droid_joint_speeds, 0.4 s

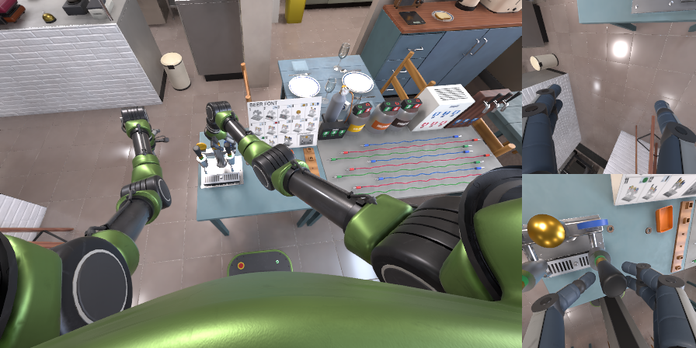R joints -29 48 36 21 -72 118, 645 103 1044, -1 -28 -96, -5 -96 28, 37, tips 0 -28 145, 12 26 146, -12 27 147. L joints 18 36 57 -13 -103 -16, 688 443 1044, 45 16 -88, -89 4 -45, 126, tips 0 75 145, 12 -74 147, -12 -74 147. Torso joints 831. Base. Head -6 63. Camera 99 -4 1816, 45 -5 -89, -10 -99 0

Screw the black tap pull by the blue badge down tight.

[0.00, 0.06, -0.11, -0.09, -0.80, -2.02, 0.70, 0.000, 0.002, 0.003, 0.000, 0.000, 0.000, 0.000, 0.000, 0.000, 0.00, 0.00, 0.00, 0.00, 0.00, 0.00, 0.00, 0.000, 0.000, 0.000, 0.000, 0.000, 0.000, 0.000, 0.000, 0.000, 0.000, 0.000, 0.000, 0.000, 0.00, 0.00]
